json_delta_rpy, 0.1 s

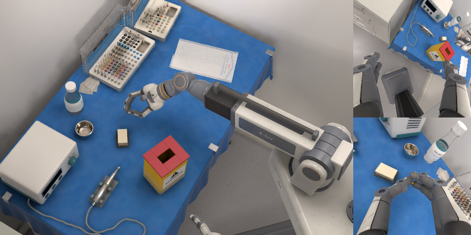R 541 -595 104, 75 -13 -65, 18 -91 38, 0, tips 0 -8 144, 12 3 144, -12 6 146. L 511 -10 350, 32 -44 -84, -32 -88 35, 126, tips 0 75 145, 12 -74 147, -12 -74 147. Camera 734 295 1682, -19 -45 -87, -96 28 7

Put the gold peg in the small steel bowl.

{"right": {"position": {"x": 23.2, "y": -0.4, "z": 0.9}, "rotation": {"roll": 0.5, "pitch": -0.2, "yaw": -1.5}}}
